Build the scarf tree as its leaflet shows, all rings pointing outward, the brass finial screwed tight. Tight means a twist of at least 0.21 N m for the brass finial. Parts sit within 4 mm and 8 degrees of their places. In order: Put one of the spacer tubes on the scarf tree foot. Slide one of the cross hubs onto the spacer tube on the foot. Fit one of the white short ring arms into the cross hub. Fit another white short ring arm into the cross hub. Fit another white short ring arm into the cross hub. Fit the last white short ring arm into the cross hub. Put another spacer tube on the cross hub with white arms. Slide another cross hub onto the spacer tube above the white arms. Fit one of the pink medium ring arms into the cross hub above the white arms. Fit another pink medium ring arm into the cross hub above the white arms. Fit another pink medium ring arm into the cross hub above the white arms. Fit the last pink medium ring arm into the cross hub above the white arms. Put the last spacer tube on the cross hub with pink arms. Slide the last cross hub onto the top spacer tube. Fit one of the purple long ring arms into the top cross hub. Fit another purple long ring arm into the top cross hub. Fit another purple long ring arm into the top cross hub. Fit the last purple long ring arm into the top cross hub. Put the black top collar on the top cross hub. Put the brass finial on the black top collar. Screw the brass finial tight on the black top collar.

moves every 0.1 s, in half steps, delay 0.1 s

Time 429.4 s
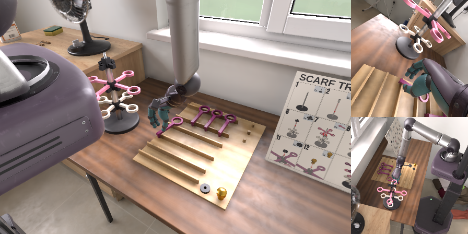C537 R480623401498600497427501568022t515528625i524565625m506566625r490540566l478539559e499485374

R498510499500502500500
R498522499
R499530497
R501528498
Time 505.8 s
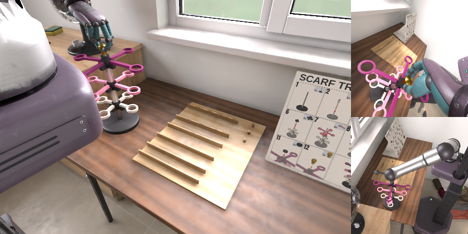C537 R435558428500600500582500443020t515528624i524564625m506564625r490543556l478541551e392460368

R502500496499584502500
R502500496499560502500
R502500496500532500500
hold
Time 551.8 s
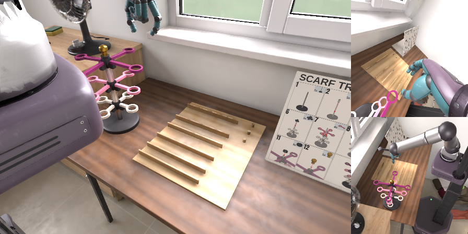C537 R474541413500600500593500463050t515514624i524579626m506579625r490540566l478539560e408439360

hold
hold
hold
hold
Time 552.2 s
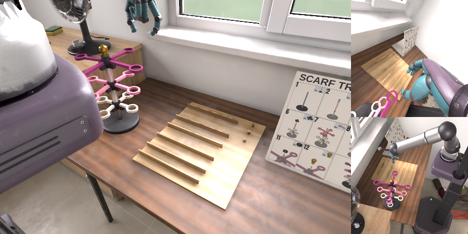C537 R474541413500600500593500463050t515514624i524579626m506579625r490540566l478539560e408439360

hold
hold
hold
hold
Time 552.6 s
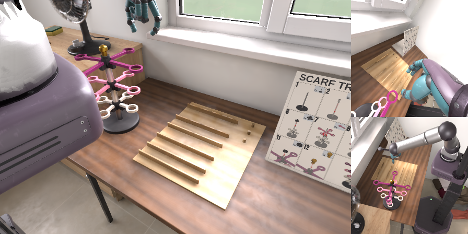C537 R474541413500600500593500463050t515514624i524579626m506579625r490540566l478539560e408439360

done
